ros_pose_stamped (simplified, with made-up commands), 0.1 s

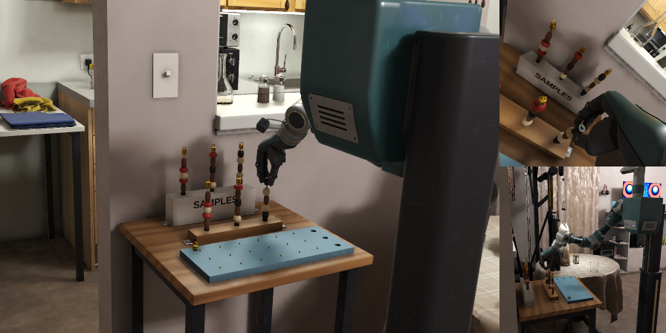R 607 -156 140, 6 0 -100, 100 1 6, 9, tips 15 34 125, 24 59 126, 6 59 126, -10 41 59, -21 40 54. Base. Camera -636 640 574, 83 -49 -26, -50 -86 5
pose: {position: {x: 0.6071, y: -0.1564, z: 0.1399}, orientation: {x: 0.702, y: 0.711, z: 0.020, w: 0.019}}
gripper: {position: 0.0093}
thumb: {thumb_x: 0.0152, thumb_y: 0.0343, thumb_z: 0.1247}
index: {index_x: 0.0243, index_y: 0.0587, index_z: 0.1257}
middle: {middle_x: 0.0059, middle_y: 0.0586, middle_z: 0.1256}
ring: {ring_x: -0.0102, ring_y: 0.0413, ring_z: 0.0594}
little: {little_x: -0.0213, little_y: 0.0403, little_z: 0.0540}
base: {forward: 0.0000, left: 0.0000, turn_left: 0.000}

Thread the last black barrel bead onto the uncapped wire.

pose: {position: {x: 0.6070, y: -0.1566, z: 0.1307}, orientation: {x: 0.702, y: 0.711, z: 0.020, w: 0.019}}
gripper: {position: 0.0000}
thumb: {thumb_x: 0.0160, thumb_y: 0.0416, thumb_z: 0.1227}
index: {index_x: 0.0227, index_y: 0.0553, index_z: 0.1247}
middle: {middle_x: 0.0059, middle_y: 0.0553, middle_z: 0.1244}
ring: {ring_x: -0.0105, ring_y: 0.0416, ring_z: 0.0591}
little: {little_x: -0.0204, little_y: 0.0404, little_z: 0.0548}
base: {forward: 0.0000, left: -0.0001, turn_left: 0.000}
